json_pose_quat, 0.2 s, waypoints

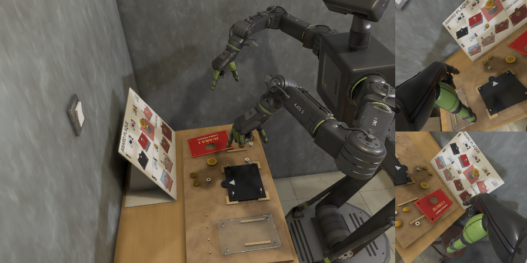R 451 -220 240, 2 0 -100, 90 43 2, 72, tips 15 -12 123, 16 106 124, 6 44 74, -10 40 66, -21 39 60. L 430 198 253, 0 -1 -100, -100 0 0, 72, tips 15 12 123, 16 -105 124, 6 -44 74, -10 -40 66, -22 -39 60. Base. Camera 554 1105 992, 2 -80 -59, -99 6 -11
{"right": {"position": [0.451, -0.220, 0.240], "rotation": [0.006, 0.535, 0.845, 0.006], "gripper": 0.072, "thumb": [0.015, -0.012, 0.123], "index": [0.016, 0.106, 0.124], "middle": [0.006, 0.044, 0.074], "ring": [-0.010, 0.040, 0.066], "little": [-0.021, 0.039, 0.060]}, "left": {"position": [0.430, 0.198, 0.253], "rotation": [0.003, 0.706, -0.708, 0.004], "gripper": 0.072, "thumb": [0.015, 0.012, 0.123], "index": [0.016, -0.105, 0.124], "middle": [0.006, -0.044, 0.074], "ring": [-0.010, -0.040, 0.066], "little": [-0.022, -0.039, 0.060]}, "base": [0.000, 0.000, 0.000]}

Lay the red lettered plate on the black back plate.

{"right": {"position": [0.461, -0.217, 0.230], "rotation": [0.005, 0.528, 0.849, 0.006], "gripper": 0.056, "thumb": [0.015, 0.000, 0.124], "index": [0.015, 0.094, 0.125], "little": [-0.021, 0.039, 0.059]}, "left": {"position": [0.431, 0.186, 0.243], "rotation": [0.004, 0.718, -0.696, 0.004], "gripper": 0.056, "thumb": [0.015, 0.000, 0.124], "index": [0.016, -0.094, 0.125], "middle": [0.007, -0.043, 0.075], "little": [-0.021, -0.039, 0.061]}}
